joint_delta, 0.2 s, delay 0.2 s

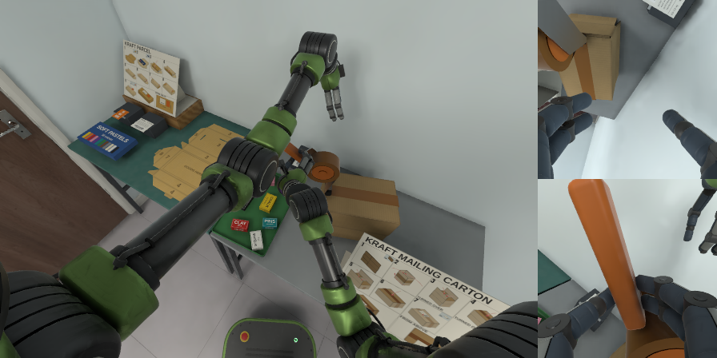R joints -25 -1 120 -1 -59 63, 621 -64 359, 97 -19 -13, -7 -78 63, 16, tips 0 -16 145, 12 15 145, -12 19 145. L joints -26 66 47 7 -68 -153, 756 -186 455, -7 -41 -91, 99 -15 -1, 73, tips 0 46 146, 12 -44 147, -12 -44 147. Torso joints 736. Base. Camera 108 3 933, 59 3 -81, 6 -100 0

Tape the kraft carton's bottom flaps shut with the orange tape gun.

R369591351231359467484t500526487i500483492m500475489 L500498505500498501500t500500500i500500500m500500500 B500500500
